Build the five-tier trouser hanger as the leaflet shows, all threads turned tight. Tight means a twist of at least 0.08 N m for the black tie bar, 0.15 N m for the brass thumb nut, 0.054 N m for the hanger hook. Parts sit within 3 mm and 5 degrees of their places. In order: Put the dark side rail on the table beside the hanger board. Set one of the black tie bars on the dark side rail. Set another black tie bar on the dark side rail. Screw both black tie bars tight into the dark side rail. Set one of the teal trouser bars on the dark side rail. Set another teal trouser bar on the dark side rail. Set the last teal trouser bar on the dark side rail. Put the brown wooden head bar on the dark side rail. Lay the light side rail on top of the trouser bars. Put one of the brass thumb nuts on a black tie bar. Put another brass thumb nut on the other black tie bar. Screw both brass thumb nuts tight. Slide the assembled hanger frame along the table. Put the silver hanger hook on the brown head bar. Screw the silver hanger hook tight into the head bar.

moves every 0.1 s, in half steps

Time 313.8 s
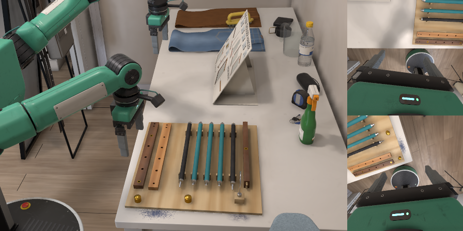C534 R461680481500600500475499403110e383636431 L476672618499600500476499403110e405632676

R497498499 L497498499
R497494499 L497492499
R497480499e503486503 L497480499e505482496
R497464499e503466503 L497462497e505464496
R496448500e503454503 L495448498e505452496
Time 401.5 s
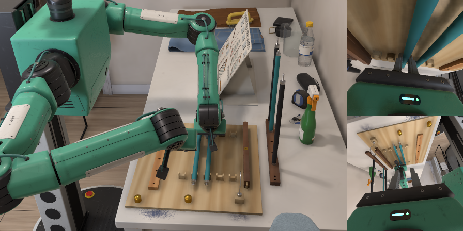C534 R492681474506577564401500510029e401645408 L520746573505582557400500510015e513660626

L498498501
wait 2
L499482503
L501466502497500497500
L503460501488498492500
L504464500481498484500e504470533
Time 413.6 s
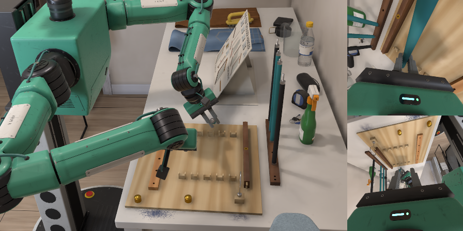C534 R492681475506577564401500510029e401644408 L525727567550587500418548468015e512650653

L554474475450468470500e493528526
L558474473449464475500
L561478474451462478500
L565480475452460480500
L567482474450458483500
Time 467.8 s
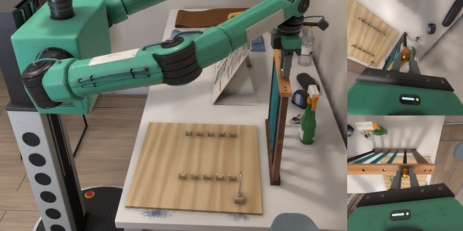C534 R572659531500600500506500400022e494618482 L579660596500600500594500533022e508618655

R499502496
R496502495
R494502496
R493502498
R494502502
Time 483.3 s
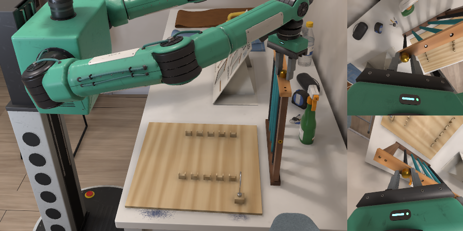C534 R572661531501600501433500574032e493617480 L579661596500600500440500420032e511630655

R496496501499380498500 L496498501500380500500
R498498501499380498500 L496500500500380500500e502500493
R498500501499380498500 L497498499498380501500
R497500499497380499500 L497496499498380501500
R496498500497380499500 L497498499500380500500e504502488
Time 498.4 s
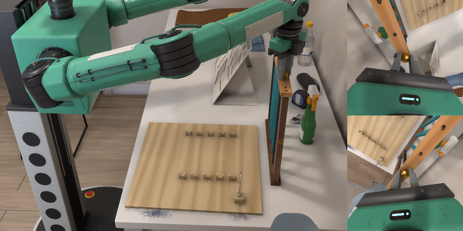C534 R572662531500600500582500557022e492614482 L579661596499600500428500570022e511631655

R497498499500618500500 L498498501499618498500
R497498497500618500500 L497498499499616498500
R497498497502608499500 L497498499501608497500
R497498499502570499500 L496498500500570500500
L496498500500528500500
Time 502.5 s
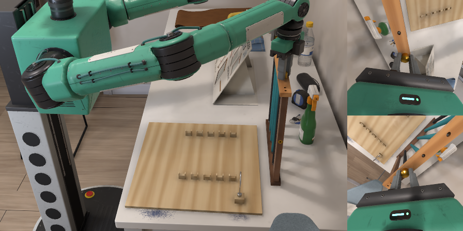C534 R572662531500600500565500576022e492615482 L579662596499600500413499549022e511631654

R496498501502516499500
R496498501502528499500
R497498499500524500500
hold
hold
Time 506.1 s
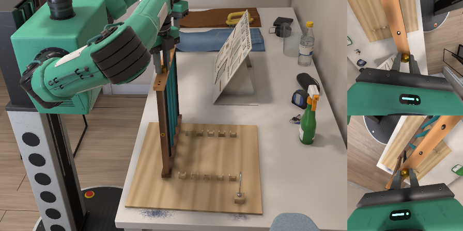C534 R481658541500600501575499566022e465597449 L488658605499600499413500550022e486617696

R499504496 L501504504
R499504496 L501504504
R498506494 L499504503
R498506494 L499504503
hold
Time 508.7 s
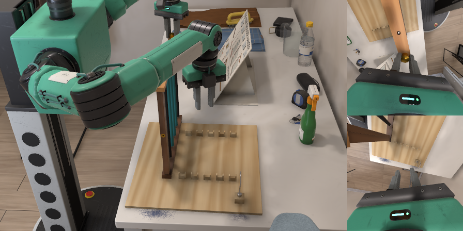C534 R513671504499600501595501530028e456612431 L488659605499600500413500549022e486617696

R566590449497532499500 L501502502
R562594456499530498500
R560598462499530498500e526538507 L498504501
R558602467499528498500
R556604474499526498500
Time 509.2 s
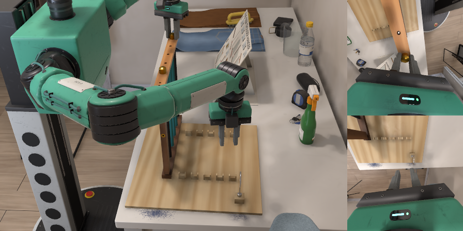C534 R529697493499600500600501504028e461623431 L488659605500600500413500549022e486617696

R551604478499524498500
R543596483499520498500
R529580491499514498500
R514560499499508498500
R504540500e515514511
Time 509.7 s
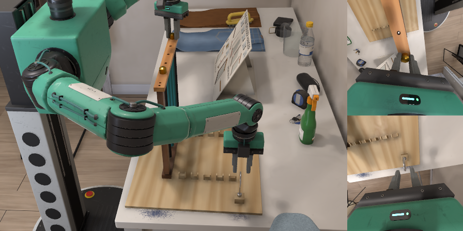C534 R537718489499600499600501490028e468633434 L488659605499600500413500549022e486617696

hold
R499502503
hold
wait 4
R499498503
R500498504
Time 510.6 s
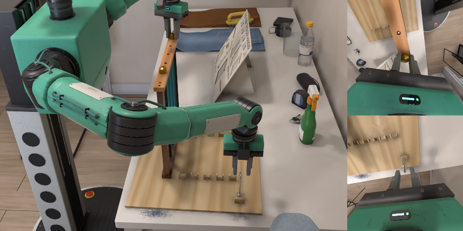C534 R537719490499600500600501490028e469634435 L488659605499600500413500549022e486617696

hold
hold
hold
R497508508
R494520513
R495534510
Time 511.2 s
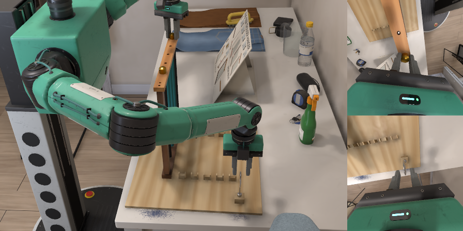C534 R537721491499600500600501490028e470634436 L488659605499600500413500549022e486617696

R499544503
R498550501
R499548503
R498540501
R498530501501502497500
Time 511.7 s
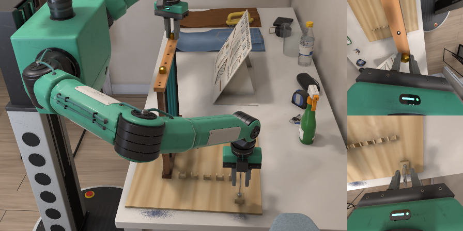C534 R537733492499600499600501490028e472641437 L488659605499600500413500549022e486617696

R498516501
R498504501500500500500
hold
R498498501500500500472
hold
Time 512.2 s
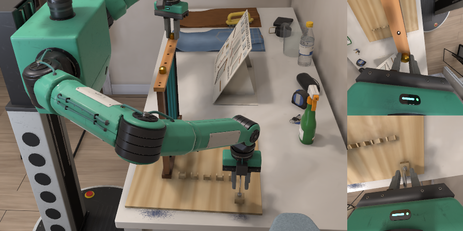C534 R537736492500600500599500490016e472642438 L488659605499600500413500549022e486617696

hold
hold
hold
hold
R498480501
R498462501500498500500
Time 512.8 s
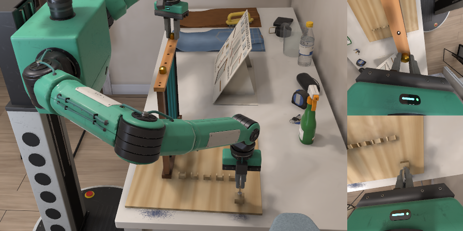C534 R537733492500600500599500490003e472641437 L488659605499600500413500549022e486617696

R494452500504492499500
R486456501507484497500
R479466502513472495500e470492473 L500502500
R474478504519462495500e464500469
R465482505524452491500 L500504500
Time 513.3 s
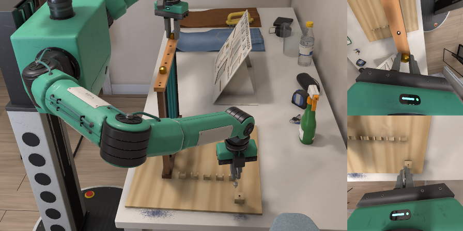C534 R533725492502599512599496513003e465638431 L488659605499600500413500549022e486617696

R459480505527444487500
R455476505530436482500
R451476506534430476500
R447474508535426469500
R441474508538422460500
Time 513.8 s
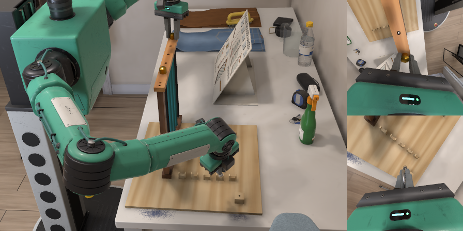C534 R520719494506591542570466562003e446644419 L488659605499600500413500549022e486617696

R439472509538422453500
R439474509537424447500
R440474510537428441500e419520473
R439476509537434434500
R441476508537440430500
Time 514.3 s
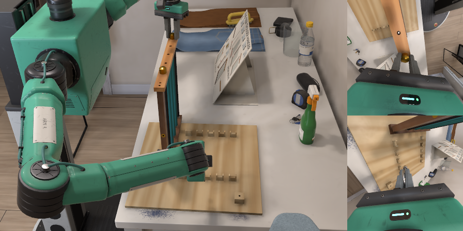C534 R505713496510566574495426567003e423651410 L488659605499600500413500549022e486618696

R443476507535446429500
R443478507533452425500
R443480507532458421500
R443482507531464419500
R445482508532470421500
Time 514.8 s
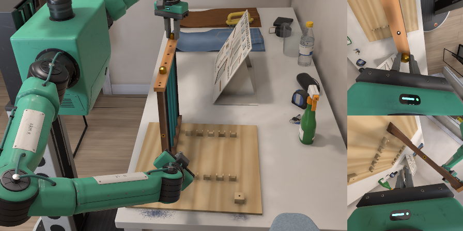C534 R490708497512534593425441531003e407654408 L488659605499600500413500549022e486618696

R452484508529476426500
R455486507525484432500
R461488504520490441500 L501502502
R465490505518492448500
R472492505515494456500 L498504501
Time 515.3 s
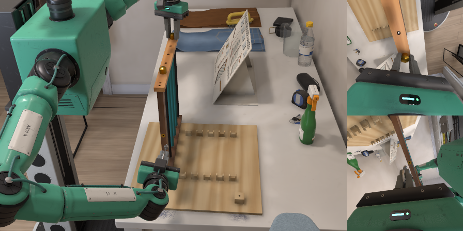C534 R480705499511507599402485512003e401654408 L488659605499600500413500549022e486618696

R478494504512496465500
R484496513508498476500
R491496521505498485500
R495498519
hold
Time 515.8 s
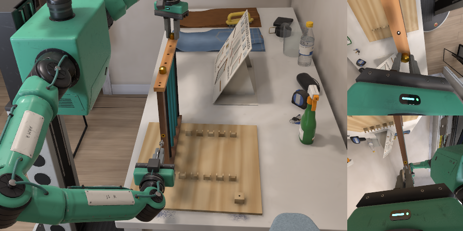C534 R477704502510500599401500510003e402656408 L488659605499600500413500549022e486618696

hold
R499498503
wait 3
R500498511
R502498521
R501498525e518504502
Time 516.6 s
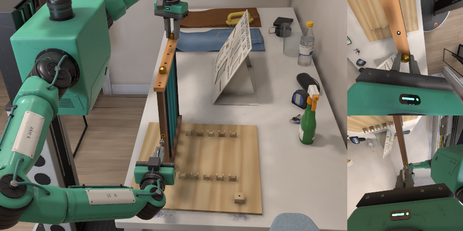C534 R477704504510500599401500510003e403657408 L488659605499600500413500549022e486618696

R500500522
R499500515
hold
hold
hold
R497498503 L501502502
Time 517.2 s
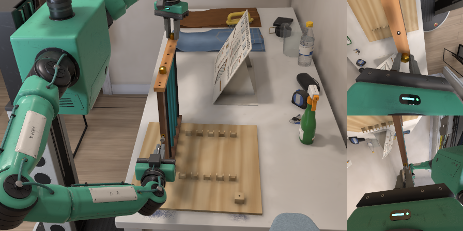C534 R478704507510500599401500510003e405657408 L488659605499600500413500549022e486618696

R498500507
R498502511
R499502513 L498504501
R499500513
R501500514
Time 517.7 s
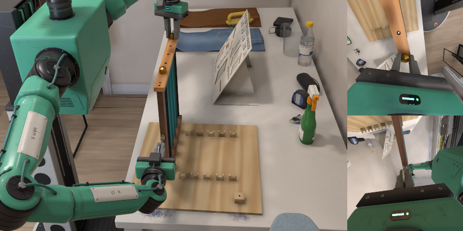C534 R478705509510500599401500510003e406658408 L488659605499600500413500549022e486618696

R501498514
R501498513
R499498513
R498500501
hold
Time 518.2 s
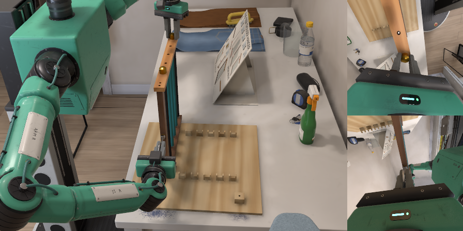C534 R478705510510500599401500510003e406659409 L488659605499600500413500549022e486618696

hold
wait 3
R499500503501500497500
R499500503499500492500
R500500504499500487500
R500500504499500486500
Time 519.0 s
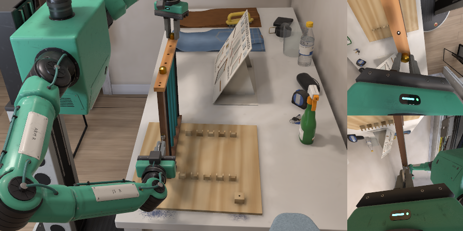C534 R478705511510500599401505510003e407659409 L488659605499600500413500549022e486617696

R498500505501500502500
R498500505505500541500 L501502502
R497500503509500578500
R498500505511500594500
R498500505510500599500 L498504501
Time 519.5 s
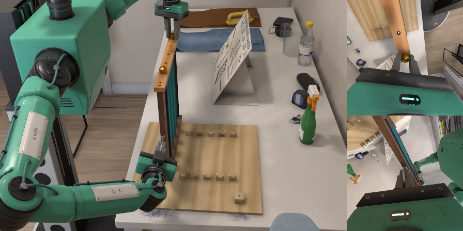C534 R478705511510500599408462510003e407658409 L488659605499600500413499549022e486618696

R498500505510500599500
R498500505510500597500
R500500504510500597500
R500500504510500597500
R500500504510500599500
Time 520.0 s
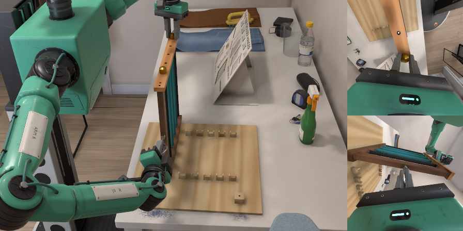C534 R478704511510500599470405503003e407658409 L488659605499600500413499549022e486618696

R500500504510500599500
R500500504510500599500
R500500506510500599500
R500500504510500597500
R500500504510500597500
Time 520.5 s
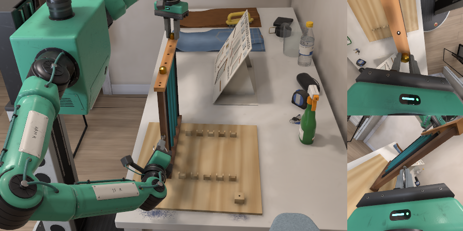C534 R478704511510500599554416495003e407657408 L488659605499600500413499549022e486618696

R500500504510500599500
R500500506510500599500
R500500506510500599500
R500502504510500593500
R500502504507500562500
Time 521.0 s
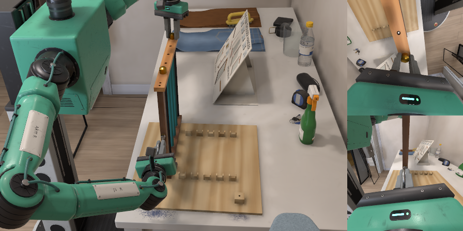C534 R478704511510500599599488490003e408656408 L488659605499600500413499549022e486618696

L500502500
hold
R500502504501500502500 L500504500
hold
hold
R499498503500500500500
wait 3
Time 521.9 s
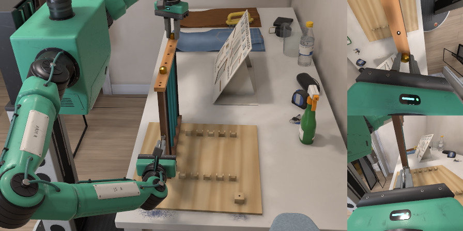C534 R478704511510501600600500490003e408656408 L488659605499600500413499549022e486618696

hold
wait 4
R498498501500500500527
hold
hold
hold
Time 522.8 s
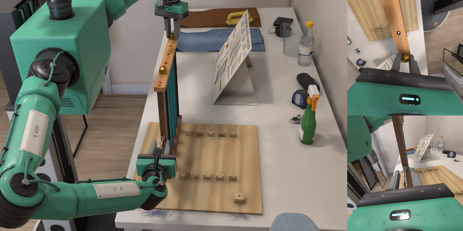C534 R478704511510500600600500490030e408656408 L488659605499600500413499549022e486618696

R499500503498500473527
R499504503493502426500
R499504503490502390500
R496502501488500380500
R496498501486500377500 L498502501
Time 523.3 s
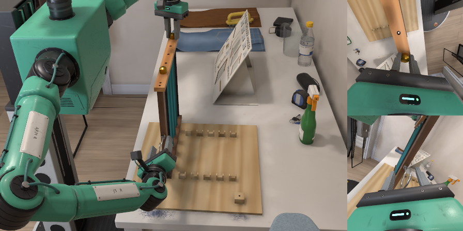C534 R478705511510500599570429493057e407658409 L488659605499600500413499549022e486618696

R498498501486500377500
R498498501486500377500
R498500501487500378500e503504501 L500504500
R499500503488500376500
R499498503486500377500
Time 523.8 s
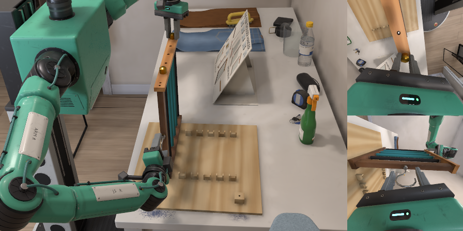C534 R478705511510500600466406503057e407659409 L488659605499600500413499549022e486618696

R498498501486500377500
R498498501487500378500
R498500501488498376493
R499500503486498377500e503506501
R499498503491500405460
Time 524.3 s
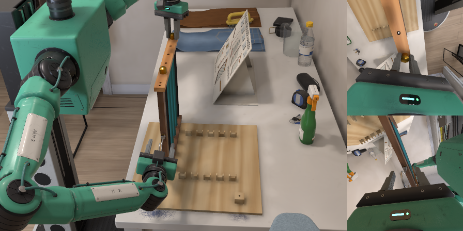C534 R478705511509501600401488509057e406661409 L488659605499600500413499549022e486618696

R498496501496500452460
R498500501499500487460 L498502501
hold
R499498503500500500464
L500504500
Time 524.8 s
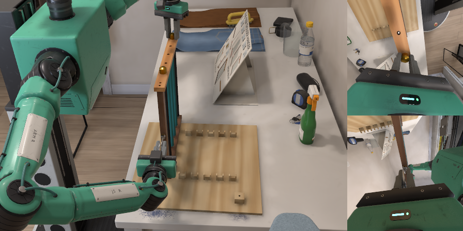C534 R478705511509500600400500509009e405661409 L488659605499600500413499549022e486618696

R498498501
hold
R498498501502500527500
R498498501507500574500
R498498501510500608500
R499500503512500620500
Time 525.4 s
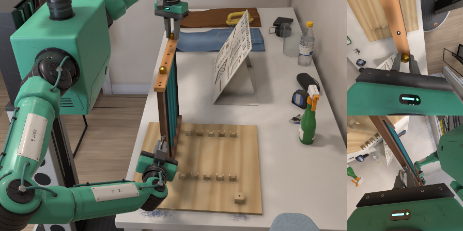C534 R478705511509500600410456508009e406660409 L488659605499600500413499549022e486618696

R499498503512500624500
R499498503512500624500e508492499
R498498501513500622500
R498498501513502622500
R498500501512500624500 L498502501
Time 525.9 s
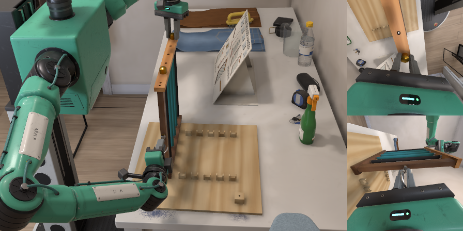C534 R478704511510500600501400500009e407659409 L488659605499600500413499549022e486618696

R499500503511500622500
R499500503513500622500
R498498501513500622500e511492500 L500504500
R498500501514500623500
R501498502512500624500
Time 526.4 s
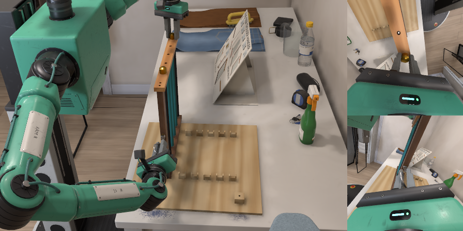C534 R478705511510500599590457491009e408657409 L488659605499600500413499549022e486618696

R499498503510500597521 L500502500
R498498501504500548500
hold
R498498501500500500500 L498504501
R499498503498500473528
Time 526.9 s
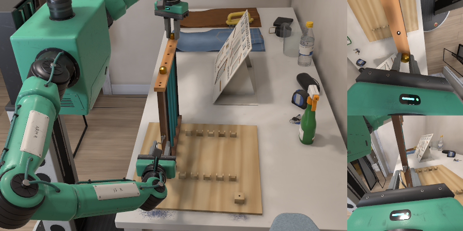C534 R478704511511500599599500489030e408657408 L488659605499600500413499549022e486618696

R499498503493500426500
R499500503490500390500
R498500501487500378500
R498498501486500377500
R498498501486500377500e500502500 L500502500
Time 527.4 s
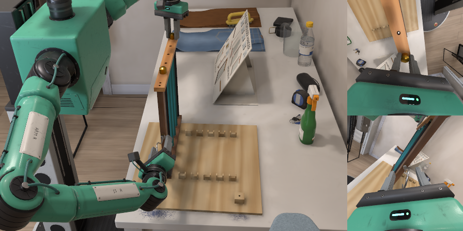C534 R478705511510500599562422494058e407658409 L488659605499600500413499549022e486618696

R498498501488500376500
R499498503488500376500
R496500501486500377500 L498504501
R496498501486500377500
R498498501486500377500
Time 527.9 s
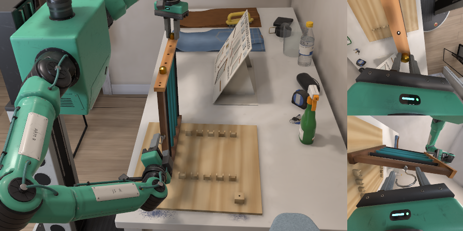C534 R478705511509500600456410504058e406660409 L488659605499600500413500549022e486618696

R499498503488500376500 L500502500
R499500503488500376492e503504501
R498500501487500378500
R498498501488500404460 L498504501
R498500501494500451460
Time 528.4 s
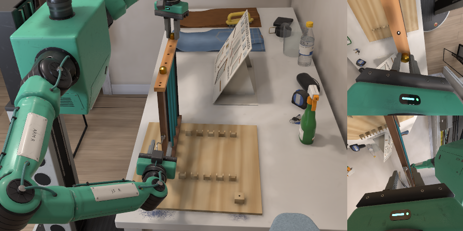C534 R478705511510501600401494510030e405660409 L488659605499600500413499549022e486617696

hold
hold
R499498503504500526497
R499498503507500574500
R498498501510500610505
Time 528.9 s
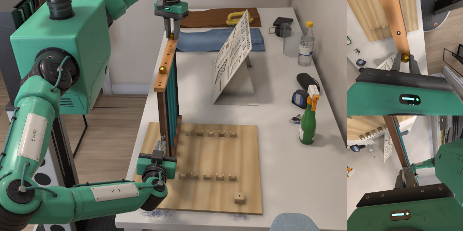C534 R478705511509501600403477509005e406661409 L488659605499600500413499549022e486618696

R498498501513500622500
R498498501514500623500 L500502500
R499498503514500623500
R499498503511500622497e510488498 L500504500
R498498501511500622500
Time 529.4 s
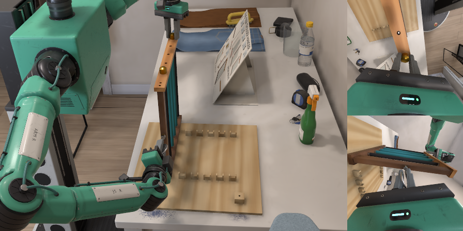C534 R478704511509500600478402502005e407659409 L488659605499600500413499549022e486618696

R498500501511500622505
R498500501512500624500
R499498503514502623500
R499498503514502623500
R498500501514500623500
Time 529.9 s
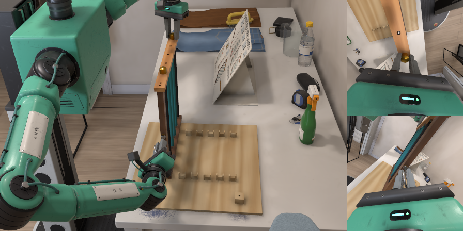C534 R478704511511500599578438492010e407658409 L488659605499600500413499549022e486618696

R500500500512500624500
R498500501510500597500
R499498503506500549500
R499498503501500514497 L498502501
hold
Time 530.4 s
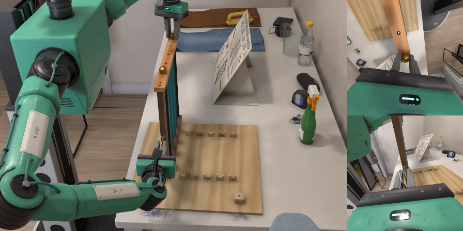C534 R478705511511500599599501489005e408657409 L488659605499600500413499549022e486618696

R498498501499500498504
L500504500
hold
hold
R498498501500498500521
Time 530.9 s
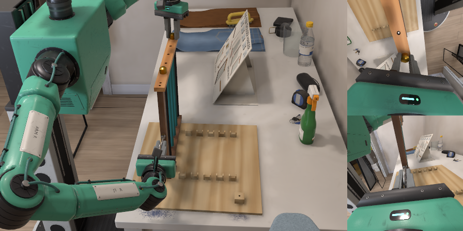C534 R478705511511500599599500489009e408657409 L488659605499600500413499549022e486618696

R497496499499496492540
R497496499494498451529
R498498501489500406500e502498499
R498498501488500380500
R501498502488500376500
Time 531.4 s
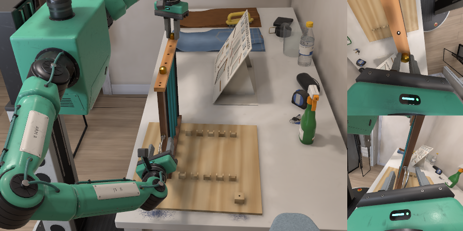C534 R478704511510501600584446492058e408657408 L488659605499600500413499549022e486618696

R498500501486500377500 L498502501
R498498501487500378500
R498498501486500377500
R499498503486500377500 L501504502
R499498503487500378500
